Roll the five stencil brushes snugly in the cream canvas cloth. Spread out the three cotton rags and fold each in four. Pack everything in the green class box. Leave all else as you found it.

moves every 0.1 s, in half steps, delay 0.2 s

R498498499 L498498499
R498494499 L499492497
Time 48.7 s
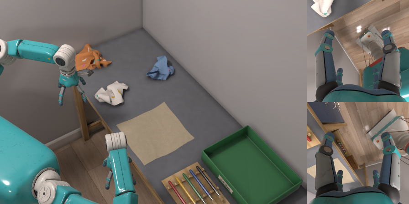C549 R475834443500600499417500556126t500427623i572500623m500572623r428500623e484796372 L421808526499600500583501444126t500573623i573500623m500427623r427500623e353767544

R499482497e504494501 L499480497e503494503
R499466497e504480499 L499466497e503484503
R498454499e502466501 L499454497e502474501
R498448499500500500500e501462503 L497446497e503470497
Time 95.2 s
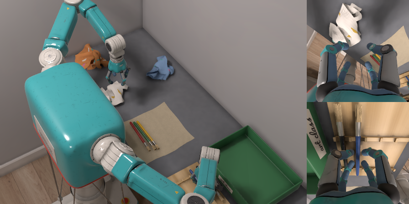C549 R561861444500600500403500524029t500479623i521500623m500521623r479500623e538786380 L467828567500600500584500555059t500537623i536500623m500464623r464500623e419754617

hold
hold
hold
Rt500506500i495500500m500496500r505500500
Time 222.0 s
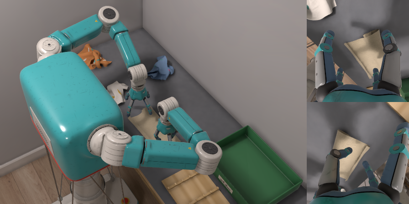C549 R524849496500600500404500473049t500468627i592500612m500531627r409500613e553785431 L491848543500600500563500578126t500573623i572500623m500428624r427500623e456768601

Rt500486496m500514496
hold
Rt500498499r502500501
R499498502500502500500t500506500i494500500m500496500r507500501 L501498498500498500500t500495500i495500500m500505500r505500500
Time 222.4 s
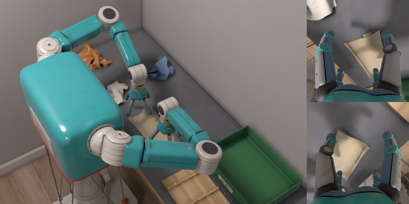C549 R524849496500600500404500473126t500429624i574500623m500571624r426500622e553785431 L491848543500600500563500578126t500573623i572500623m500428624r427500623e456768601

R501504509500508500500 L510504497500492500500
R504508518500518500500m500496500r505500500 L521510495500486500500t500495500i495500500r504500500
R505514527500526500500t500504500i497500500m500496500r503500500 L533514490500478500500t500496500i496500500m500503500r504500500
R507518534500532500500t500502501i496500501m500496501r504500501 L538516488498472499500t500498501i495500501m500504501r505500501
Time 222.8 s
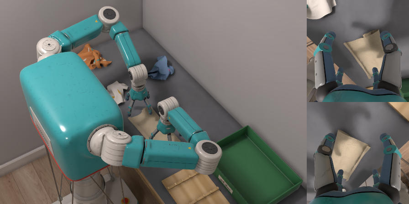C549 R524850497500600500403500476123t500432623i568500624m500569624r432500623e553786432 L492849543500600500561500580123t500569623i568500623m500432624r431500624e457768600

R508520537500534500500t500498500i499500500m500501500r501500500 L543520487500470500500t500502500i499500500m500499500r500500499
R508518539500534500500t500501501i495500501m500496501r505500501 L543520487500468500500t500499501i496500501m500503501r504500501
R508518537500534500500t500509502i485500502m500486502r515500502 L541518487500470500500t500491502i485500502m500514502r514500502
R508516532500532500500t500502499i500500499m500499499r499500499 L536516489500474500500t500498499i501500499m500501499r500500499
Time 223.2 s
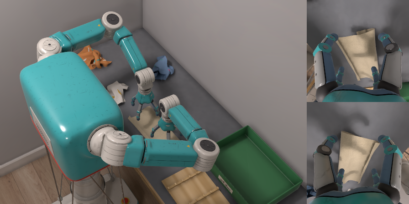C549 R526854503500600500400500498118t500434624i565500624m500565624r435500624e552790437 L500853541500600500544500590118t500566624i564500624m500435624r435500624e461773596

R506512525500524500500 L529512491501480498500t500496500i495500500m500504500r506500500
R503506516500514500500 L519508494501486498500t500504498i508500498m500493498r493500498
R500502506i504500499r496500499 L508502496
R499498502501502498500 Lt500503499r494500499
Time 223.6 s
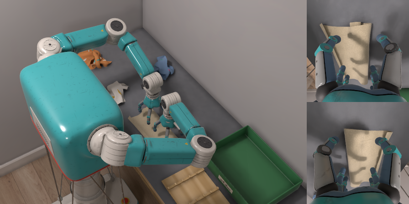C549 R528858510500600500402500520110t500437624i561500624m500561624r439500624e550794443 L508857539500600500526500597108t500562624i559500624m500440625r441500624e464777590

hold
hold
R500506500t500503500i499500500m500499500r501500500 L500506500500498500500t500496500i497500500m500504500r503500500
R501516503500498500500t500507501i492500501m500493501r508500501 L500516500t500492501i493500501m500506501r507500501
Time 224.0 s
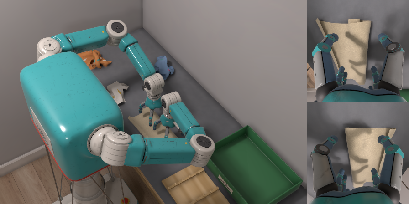C549 R529859511501600500403501523115t500436623i564500623m500564623r435500623e550794444 L509857538500600500523500597116t500565623i564500623m500436624r436500623e465778589

R501522503t500503500i497500500m500497500r504500500 L500522500t500497500i497500500m500502500r503500500
R502522501500498500500t500504501i494500501m500494501r506500501 L501522503500498500500t500497501i494500501m500505501r506500501
R504522501502498501500t500509501i487500501m500487501r512500501 L502522501t500492501i486500501m500514501r513500501
R503522503502498501500t500499500i498500500m500498500r502500500 L500522500500498500500t500501500i498500500m500502500r502500500
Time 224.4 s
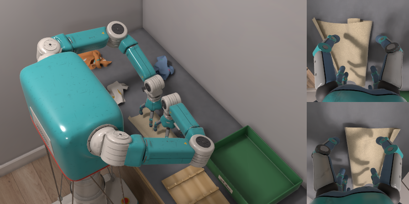C549 R529863512500600500402500522106t500440623i560500623m500560624r440500623e549796445 L509861539500600500522500597107t500560623i559500623m500439624r440500624e465781588

R501518503500498500500i505500499m500505499r496500499 L500518500i506500499m500496499r495500499
R501516503m500508499 L500514500500498500500i509500499
R500508500500498500500r495500499 L500508500m500495499
hold
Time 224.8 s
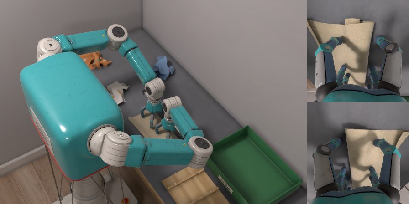C549 R530867512500600500402500521101t500442624i556500624m500556624r444500624e548798445 L510866539500600500521500598101t500558624i555500624m500444624r445500624e465783588

hold
hold
Rt500506500i496500500m500497500r505500500 Lt500494500i496500500m500503500r504500500
Rt500513500i488500500m500489500r513500500 Lt500487500i488500500m500511500r512500500
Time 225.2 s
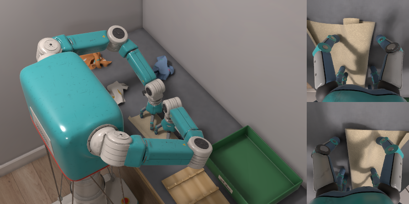C549 R530869512500600500402500520107t500440623i560500623m500561624r440500623e548799445 L510867539500600500520500598107t500560624i560500623m500440623r440500623e465784587

Ri488500500 Lm500511500
Ri488500500m500489500r512500500 Li489500500m500511500r512500500
Rt500503500i488500500m500489500r511500500 Lt500497500i488500500m500511500r512500500
Rt500503500i495500500m500490500r505500500 Lt500497500i495500500m500510500r505500500
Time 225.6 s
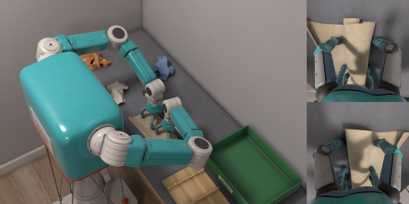C549 R530868512500600500402500520087t500451623i550500623m500551623r451500623e548799445 L510867539500600500520500598086t500549624i550500623m500449623r450500623e465784587

Rt500505500i495500500m500495500r505500500 Lt500495500i495500500m500505500r505500500
Rt500507500i496500500m500496500 Lt500493500i496500500m500504500r503500500
Rt500501500i492500500m500493499r508500500 Lt500500499i492500499m500507499r508500499
Rt500502500i498500500m500497500r501500500 Lt500496499i486500498m500514498r514500498
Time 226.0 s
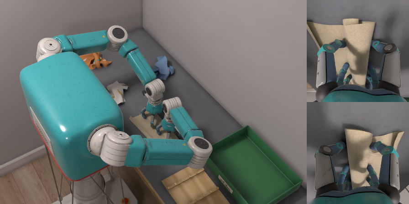C549 R530868512500600500402500520075t500455623i543500623m500543624r458500623e548799445 L510867539500600500520500598074t500545624i543500623m500458623r457500623e465784587

Rt500504499i496500499m500496499r504500499 Lt500492498i482500496m500518496r518500496
Rt500503500i501500500m500500499r498500500 Lt500492499i487500497m500513497r514500497
Rm500500499 Lt500496500i491500499m500508499r512500498
R500498500m500501500 Lt500501501i497500501m500502501r508500500
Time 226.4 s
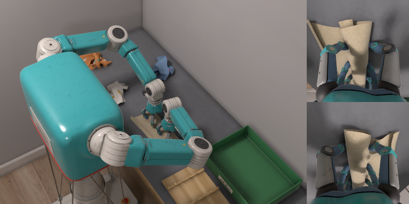C549 R530868512500600500402500520067t500459623i539500623m500540623r462500623e548799445 L510867539500600500520500598058t500539623i534500622m500467622r464500623e465784587

Rm500500501 Lt500503501i499500501m500499501r505500500
Li498500500m500500501r506500500
Lt500501500m500501500
Rm500499500
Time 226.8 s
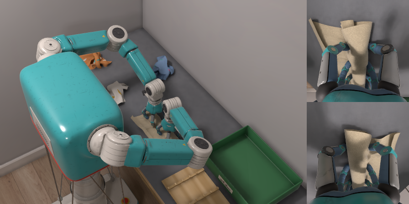C549 R530868512500600500402500520067t500460623i540500623m500541623r461500623e548799445 L510867539500600500520500598056t500538623i533500623m500468623r464500624e465784587

hold
hold
Rm500499500
Rm500498500
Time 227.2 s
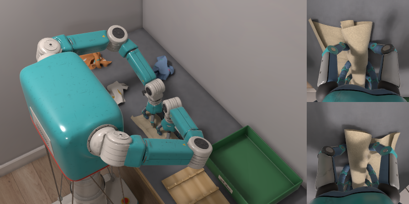C549 R530868512500600500402500520066t500460623i540500623m500540623r461500623e548799445 L510867539500600500520500598058t500539623i533500623m500468623r464500624e465784587

Ri499500500
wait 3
Rt500505500i495500500m500494500r505500500 Lt500497500i493500499m500506499r511500498
Rm500495500 Lt500493499i488500497m500511497r516500496
Rt500506500i495500500m500495500r505500500 Lt500491498i484500495m500515496r520500494
Rt500505500i495500500m500494500r505500500 Lt500491498i483500495m500515496r520500494
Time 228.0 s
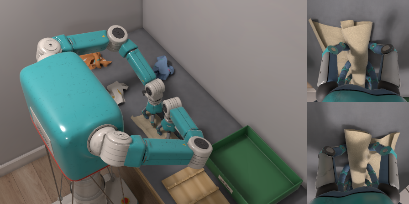C549 R530868512500600500402500520062t500463623i539500623m500539624r463500623e548799445 L510867539500600500520500598056t500538623i533500623m500469623r464500624e465784587

Ri495500500r504500500 Lt500495499i487500497m500511498r517500496
Lt500497500i490500498m500509498r515500497
Ri494500499m500498499 Lt500497500
hold
